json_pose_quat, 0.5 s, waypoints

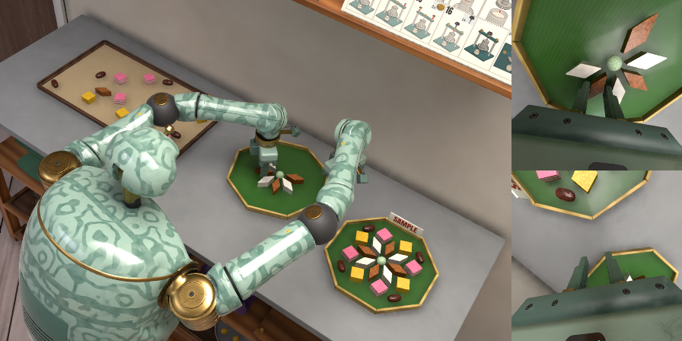R 706 -209 92, -1 0 -100, -98 18 1, 31. L 649 16 32, 0 1 -100, -63 -78 -1, 26. Base. Camera -317 -732 1377, 52 42 -74, 69 -72 8
{"right": {"position": [0.706, -0.209, 0.092], "rotation": [0.004, 0.640, -0.769, -0.002], "gripper": 0.031}, "left": {"position": [0.649, 0.016, 0.032], "rotation": [0.006, -0.943, 0.332, 0.002], "gripper": 0.026}, "base": [0.000, 0.000, 0.000]}

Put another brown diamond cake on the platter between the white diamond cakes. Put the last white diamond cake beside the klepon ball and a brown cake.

{"right": {"position": [0.706, -0.205, 0.092], "rotation": [0.004, 0.636, -0.771, -0.002]}, "left": {"position": [0.658, 0.050, 0.091], "rotation": [0.006, -0.890, 0.455, 0.000], "gripper": 0.031}}
